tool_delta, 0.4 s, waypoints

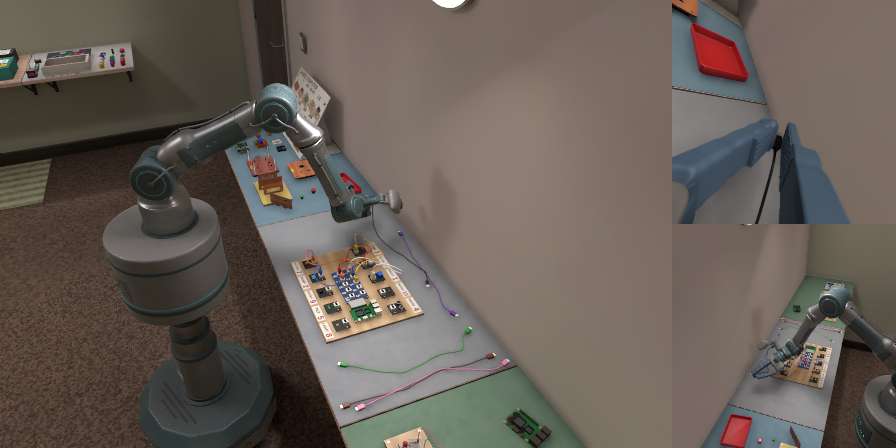R 106 958 1475, 39 40 83, 88 -41 -22, 9. Base. Camera 1063, -2 58 81, 100 3 0

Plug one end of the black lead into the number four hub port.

R576486454516510449497 B500500500
